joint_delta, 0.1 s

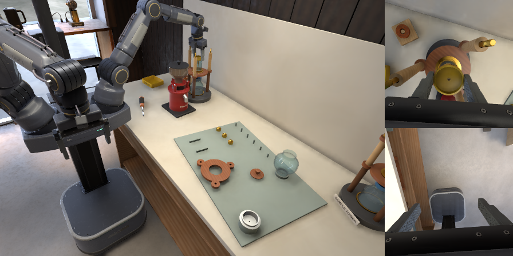R joints -33 38 -14 75 -10 76 25, 511 -57 318, 0 0 -100, 0 -100 0, 110. L joints 106 23 14 62 -5 65 6, -3 770 276, -3 17 -99, 99 17 0, 55. Torso joints 578. Base. Camera 1094 -131 781, -62 50 -60, 60 80 4

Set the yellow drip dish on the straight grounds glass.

L499502499504500494500490 B500500500
